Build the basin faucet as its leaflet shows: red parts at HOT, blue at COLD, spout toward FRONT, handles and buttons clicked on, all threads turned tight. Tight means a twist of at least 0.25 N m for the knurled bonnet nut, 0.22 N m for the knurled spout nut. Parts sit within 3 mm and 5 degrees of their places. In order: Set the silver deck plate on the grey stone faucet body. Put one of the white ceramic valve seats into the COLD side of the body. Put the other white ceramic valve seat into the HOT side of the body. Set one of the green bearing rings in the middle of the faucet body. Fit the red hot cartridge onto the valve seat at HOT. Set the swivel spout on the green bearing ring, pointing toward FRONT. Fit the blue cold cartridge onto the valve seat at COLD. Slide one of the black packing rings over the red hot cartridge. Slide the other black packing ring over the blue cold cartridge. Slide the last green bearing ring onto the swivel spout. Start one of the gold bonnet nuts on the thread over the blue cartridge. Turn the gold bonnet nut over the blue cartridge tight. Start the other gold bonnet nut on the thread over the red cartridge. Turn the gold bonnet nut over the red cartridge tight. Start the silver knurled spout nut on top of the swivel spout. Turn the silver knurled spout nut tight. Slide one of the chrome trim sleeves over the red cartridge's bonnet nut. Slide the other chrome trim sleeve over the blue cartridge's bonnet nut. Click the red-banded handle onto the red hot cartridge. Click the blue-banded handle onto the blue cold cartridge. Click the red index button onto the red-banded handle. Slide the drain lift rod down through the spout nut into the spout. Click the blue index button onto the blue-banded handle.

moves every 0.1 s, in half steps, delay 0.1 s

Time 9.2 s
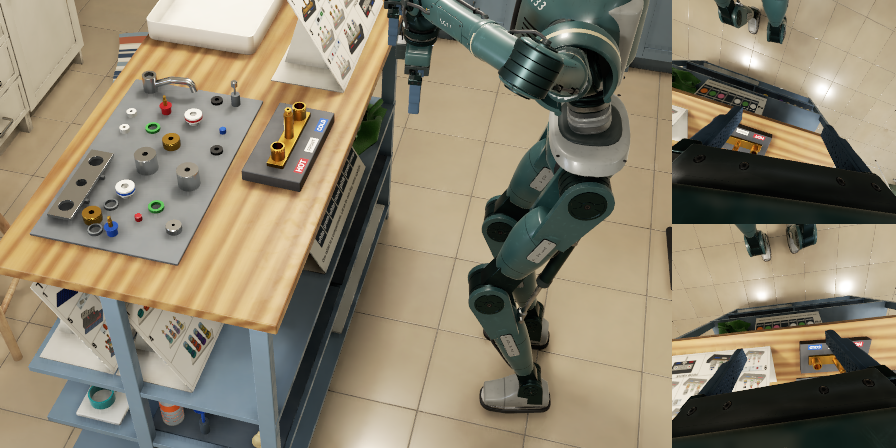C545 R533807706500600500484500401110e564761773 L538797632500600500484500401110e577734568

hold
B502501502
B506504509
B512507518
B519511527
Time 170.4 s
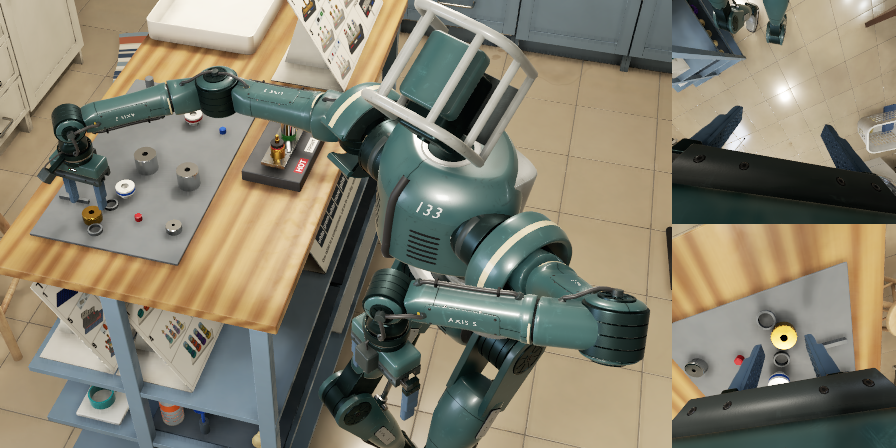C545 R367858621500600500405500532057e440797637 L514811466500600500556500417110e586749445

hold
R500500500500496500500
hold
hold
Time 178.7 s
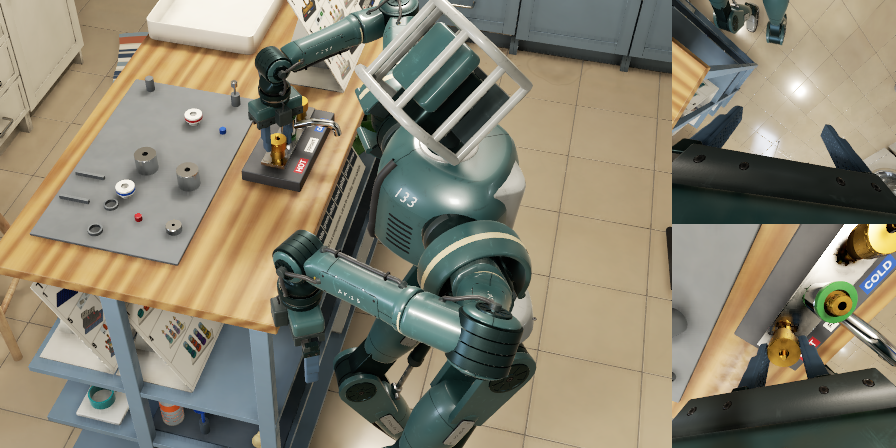C545 R467853660500600500590500544041e533791693 L483811485500600500524500403110e544749441

R500502500499612501500e503504500
R500502500499612501500
R500502500499612501500
R500502500499604501500e504504501
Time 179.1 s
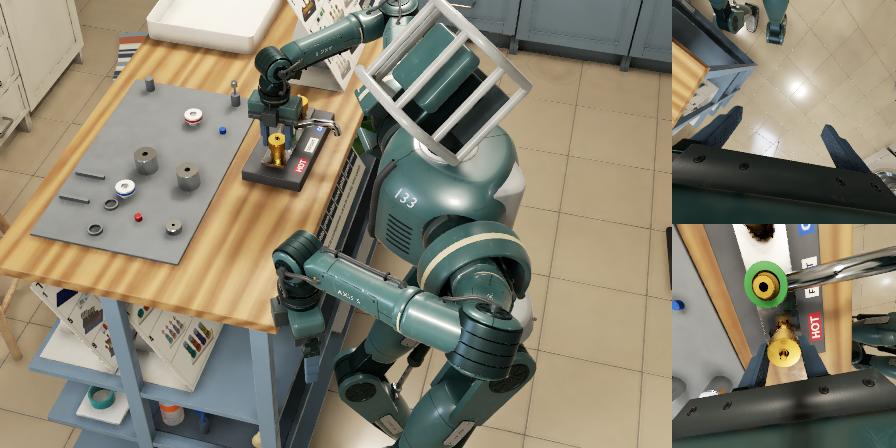C545 R467853660500600500593500463041e533791693 L483811485500600500524500403110e544749441

R500502500499564501500
R500502500499524501500
hold
hold
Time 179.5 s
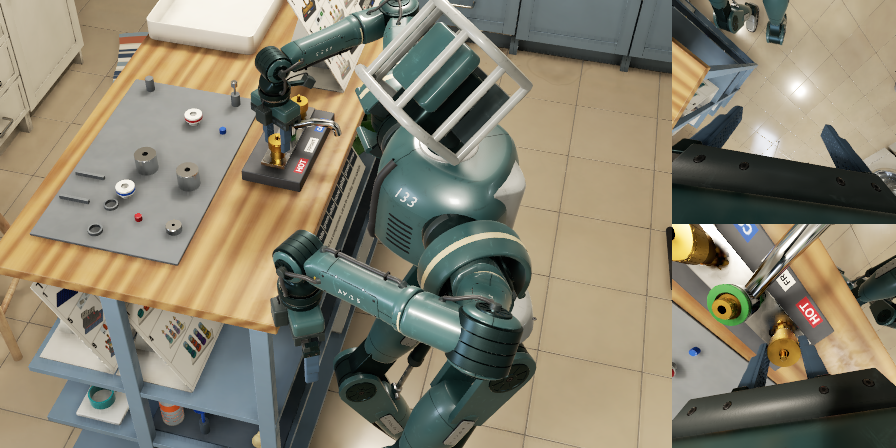C545 R467853660500600500571500430041e534791693 L483811485500600500524500403110e544749441

R500500500500500500500
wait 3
R500500500500490500511
R499502499500476500500
R499502499499444501500
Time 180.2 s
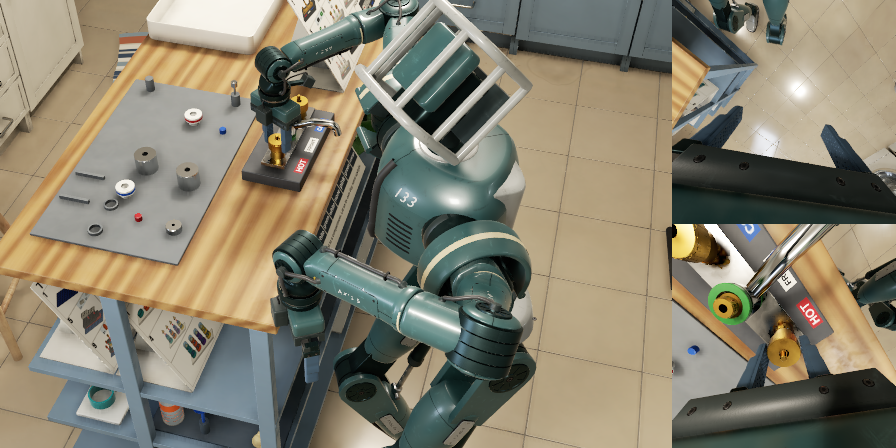C545 R468853660500600500575500433048e534791693 L483811485500600500524500403110e544749441

R500500500500412503500
R501500501501398501500e504504501
R500500500501396499500
R499500501500396500500
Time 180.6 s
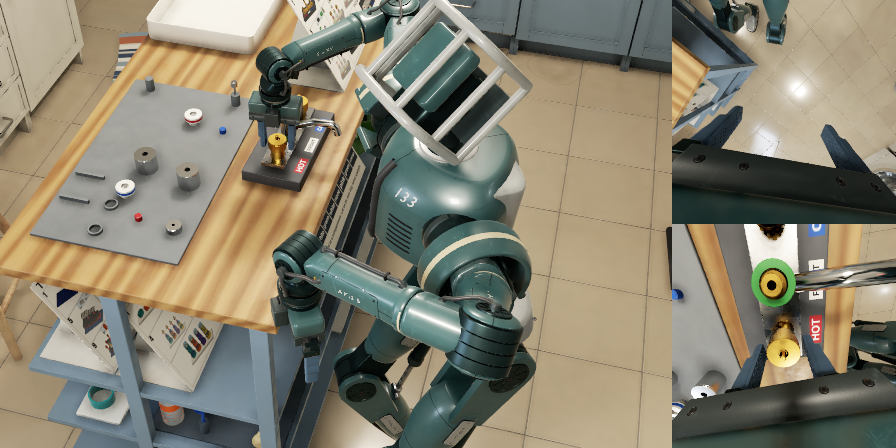C545 R467853660500600500600500491052e534791693 L483811485500600500524500403110e544749441

R500500500500396500500
R500500500501396501500e500502500
R500500500501394501500
R500500500500394500500
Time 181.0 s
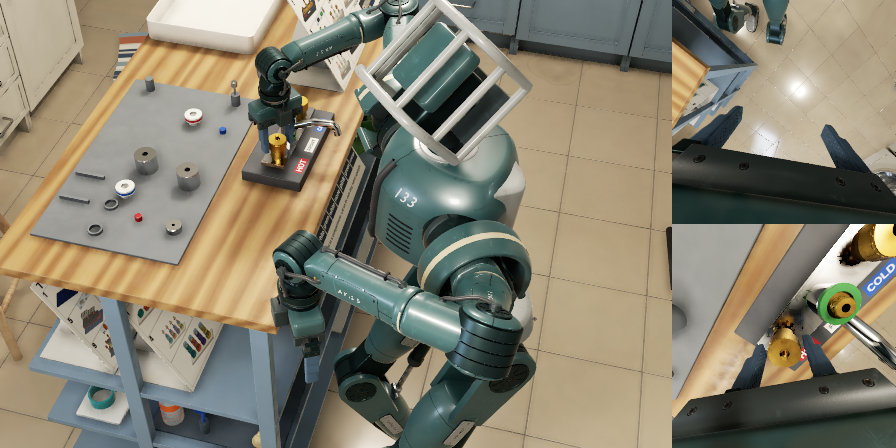C545 R467853660500600500577500564052e533790693 L483811485500600500524500403110e544749441

R501500499500396500500e500500500
R500500500500396500500
R500500500500396500500
R500500500500396500500e501502501
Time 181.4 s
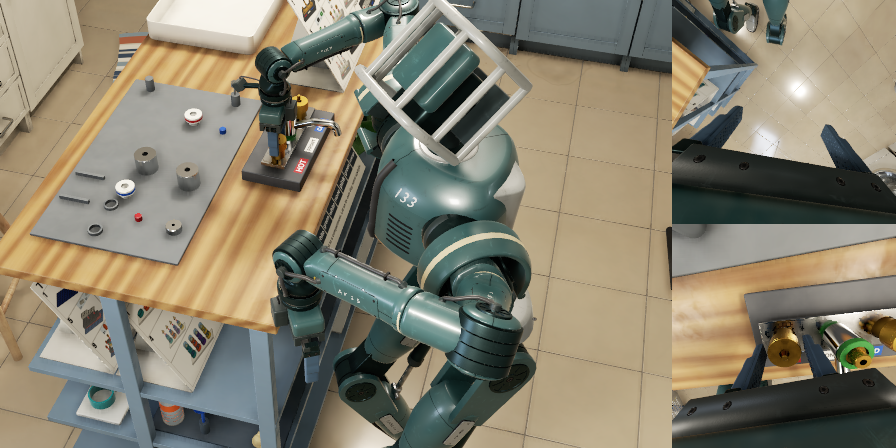C545 R467853660500600500510500600052e534790693 L483811485500600500524500403110e544749441

R500500500501394501500
R500500500501394501500
R500500500500396500500
R500500500500396500500e500502500
